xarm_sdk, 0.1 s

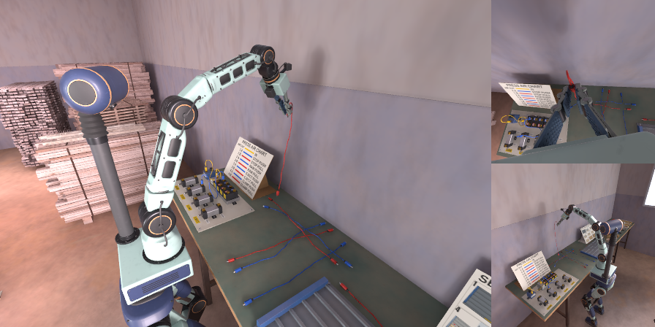R 639 81 593, 60 18 -78, 30 -95 0, 12. Base. Camera -15 -695 818, 45 78 -43, 86 -50 -2
arm.set_servo_cartesian([639.5, 80.9, 593.0, 179.7, -38.5, 17.7])
arm.set_gripper_position(76)
base.move(0.0, 0.0, 0.0)

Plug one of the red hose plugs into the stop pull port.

arm.set_servo_cartesian([655.5, 89.9, 619.1, 179.4, -41.9, 18.3])
arm.set_gripper_position(3)
base.move(0.0, -0.2, 0.0)
